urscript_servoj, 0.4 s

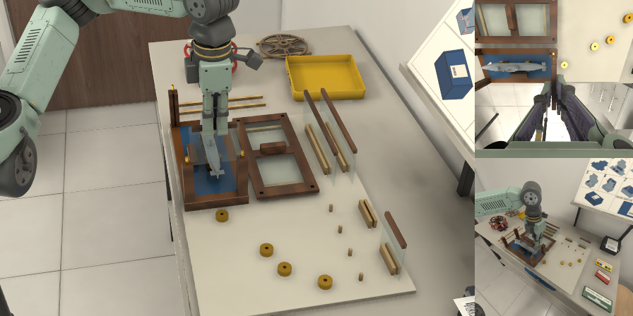R joints -68 113 65 112 58 102 -52, 610 27 208, 0 0 -100, -2 -100 0, 6. Torso joints 565. Base. Camera 458 -913 891, 16 76 -62, 98 -20 0
servoj([-1.1846, 1.9782, 1.1327, 1.9589, 1.0109, 1.7815, -0.9038])
rq_move(241)
set_torso([0.565])
set_base([0.000, 0.000, 0.0000])

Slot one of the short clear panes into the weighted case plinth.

servoj([-1.1907, 1.9514, 1.1671, 2.0024, 1.0436, 1.7459, -0.9149])
rq_move(255)
